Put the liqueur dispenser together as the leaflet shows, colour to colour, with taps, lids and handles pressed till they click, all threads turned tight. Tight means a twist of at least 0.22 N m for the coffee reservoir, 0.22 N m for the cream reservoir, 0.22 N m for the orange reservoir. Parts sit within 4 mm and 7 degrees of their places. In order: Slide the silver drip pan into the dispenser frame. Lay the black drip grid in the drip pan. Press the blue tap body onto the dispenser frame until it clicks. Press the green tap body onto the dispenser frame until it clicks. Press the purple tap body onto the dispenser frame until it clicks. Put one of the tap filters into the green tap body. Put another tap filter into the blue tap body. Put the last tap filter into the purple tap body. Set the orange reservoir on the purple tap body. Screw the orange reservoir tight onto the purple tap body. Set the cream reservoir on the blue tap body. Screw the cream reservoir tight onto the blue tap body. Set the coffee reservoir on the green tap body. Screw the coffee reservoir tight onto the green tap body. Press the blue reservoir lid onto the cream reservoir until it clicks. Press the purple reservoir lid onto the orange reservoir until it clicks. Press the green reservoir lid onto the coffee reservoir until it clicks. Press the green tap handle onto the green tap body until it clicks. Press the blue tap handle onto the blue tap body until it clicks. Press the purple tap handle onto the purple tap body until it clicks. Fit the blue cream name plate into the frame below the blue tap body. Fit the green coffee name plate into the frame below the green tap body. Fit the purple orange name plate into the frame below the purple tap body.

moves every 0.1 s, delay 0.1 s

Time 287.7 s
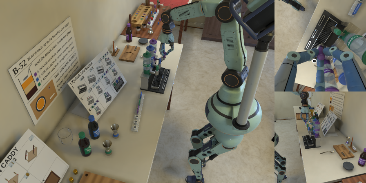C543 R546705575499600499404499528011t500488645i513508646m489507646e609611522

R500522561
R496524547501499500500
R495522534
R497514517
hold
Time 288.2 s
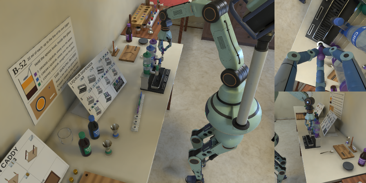C543 R546715600499600499404500527011t500488645i513508646m489507646e600620539

hold
R499500500t501526482
hold
R500502500501500501500
R501504499
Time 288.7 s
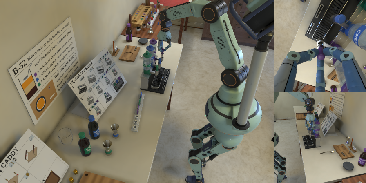C543 R546716601499600499404499527011t500488645i513508646m489507646e599621540

R501506499501500500500t501526483
R500507499
R500508500t501526483
R500508500t501526483
R500510500t501526483
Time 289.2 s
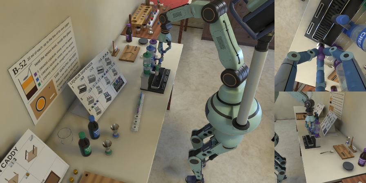C543 R546720600499600501404498527011t500488645i513508646m489507646e599621540

R500513500t501526483
R500510500t501526483
Rt501526483
Rt501526483
Rt501526483
Rt501526483
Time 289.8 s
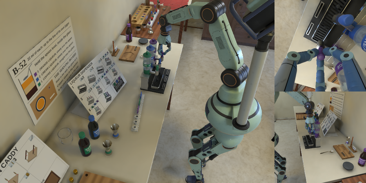C543 R546723600498600501404498527011t500488645i513508646m489507646e598622541

R500506500t501526483
R500510500t502526483
R500513500t502526483m533480470
R500516500t500528481i466480470m533481470
R500517500
R500518500
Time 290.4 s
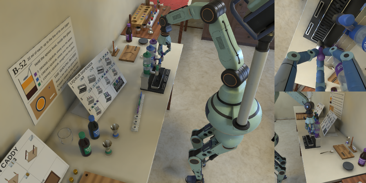C543 R546724600498600501404497527010t500488645i513508645m489507645e597622542

hold
hold
R499510500
R499503500
R500499500
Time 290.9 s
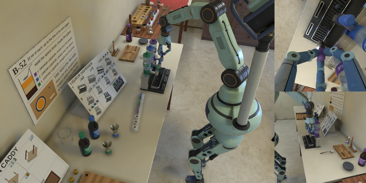C543 R546724600498600501404498527010t500489644i513508645m489507645e597622541

R500497500
R500497500
R500497500
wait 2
Rt500515492i480488488m519489488
Rt500501500i499500500m501500500
Rt500498500i502501500m498501500
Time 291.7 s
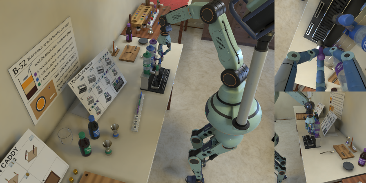C543 R546723600499600501404498527012t500488645i513508646m489508646e598622541

Rt500496499i503502499m497502499
Rt500492499i506503499m494503499
Rt500490500i507504500m493503500
Rt500493501i504502501
Rt500497501m497501501
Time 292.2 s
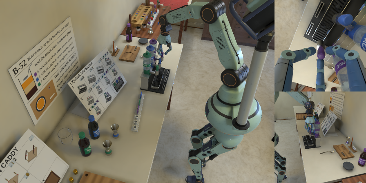C543 R546723600498600501404498527029t500478645i520512646m482511645e598621541

hold
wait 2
R500490500
R501480498
R504474490500499500500
R505474479500498500500
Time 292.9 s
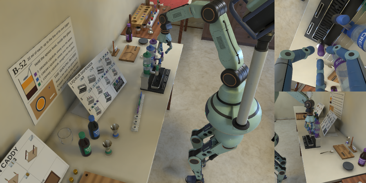C543 R546719600498600501404498527031t500477646i521512646m480512646e599620540

R501477462500498500500
R496484449
R492491441499499499500
R489497440499499499500
R486503441
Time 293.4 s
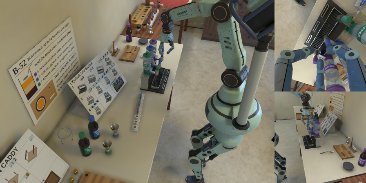C543 R545708578499600501403498525031t500477646i521512646m480512646e607612525

R485507441
R482513441
R479517445499499500500
R472524452499498499500
R465529462499498499500
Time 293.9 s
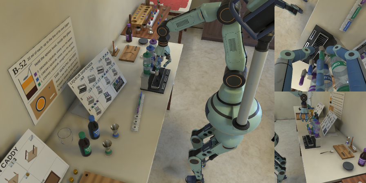C543 R536713547499600501403499524031t500477646i521512646m480512646e607611517

R459535473499497500500
R456540482499496501500
R455544489499496501500
R459544494499497501500
R469539497500498501500
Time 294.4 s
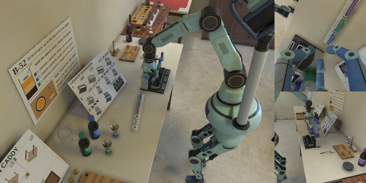C543 R514732533501600500402500518031t500477646i521512646m480512646e585622517

R479531499500498501500
R488518500
hold
hold
hold
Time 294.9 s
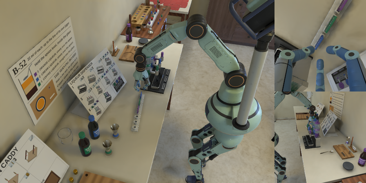C543 R504745532500600500401500515031t500477646i521512646m480512646e573632519

R501511500
R501523500
R501529500
R500528501
R500524500
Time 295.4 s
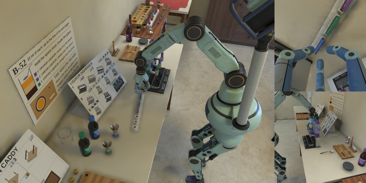C543 R505753532500600500401500515031t500477646i521512646m480512646e570635519

R500517500
R500508500
hold
hold
Rt500504500i497498500m504498500
hold
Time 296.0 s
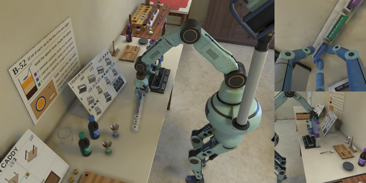C543 R505761532500600500401500515031t500477646i521512646m480512646e567639520

Ri497498500
Rt500504500i496498500m504498500
Rt500504500i496498500m504498500
Ri496498500
Rt500504500i496497500m504498500
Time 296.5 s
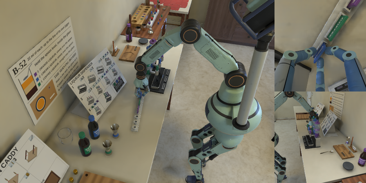C543 R505760532500600500401500515020t500483646i516510646m485509646e567639520

Rt500504500i496497500m504498500
Rt500504500i496497500m504498500
Rt500504500i496498500m504497500
Rt500499500i496498500m504497500
Ri501500500m504497500
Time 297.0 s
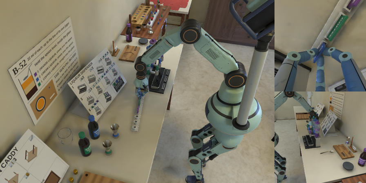C543 R505760532500600500401500515009t500488647i511507647m490507647e567639520

Ri501500500m505496500
Rt500506498i495496497m504497497
Rt500511495i488493493m509494493
Rt500514494i484491490m513491489
hold
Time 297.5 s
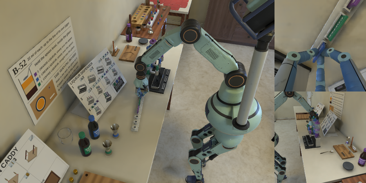C543 R505760532500600500401500515004t500488646i508505646m494505646e567639520

Ri488492492m512492491
hold
hold
R501489500
R503478500
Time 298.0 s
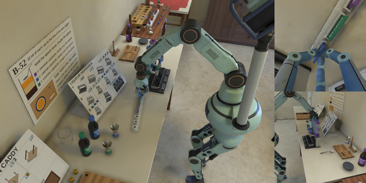C543 R505761532500600500401500515002t500489646i506505645m495505645e567639520

R515469500500502500500
R529465500500504500500
R545465502500506501500
R556471505500507502500
R560478511501508503500
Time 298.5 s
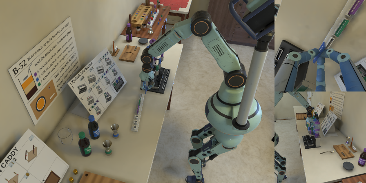C543 R516745532498600500402498520002t500489646i506505645m495505645e581625518

R559485518501508503500
R550493527500506503500
R539501535500504503500
R528509546501501504500
R521516554502498505500
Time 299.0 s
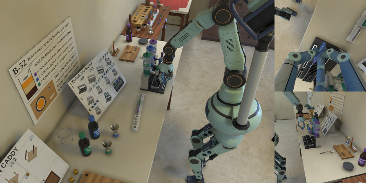C543 R545738544491600501406491532002t500489646i506505645m495505645e604612519

R517523558502498504500
R514527556502498502500
R508527546
R502523532
R500515517501500501500
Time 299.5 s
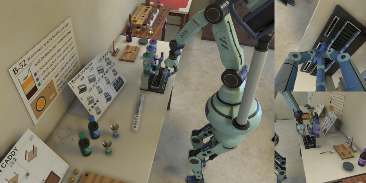C543 R553750572485599503405485529002t500489646i506505645m495505645e599618533

R500505506
R500500501501500500500
hold
hold
R500502499499499501500
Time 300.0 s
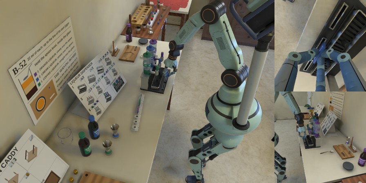C543 R553753576485599504405484528002t500489646i506505645m495505645e597620537

R500503498
R500505499499499501500
R500506499
R500507500
R500507500
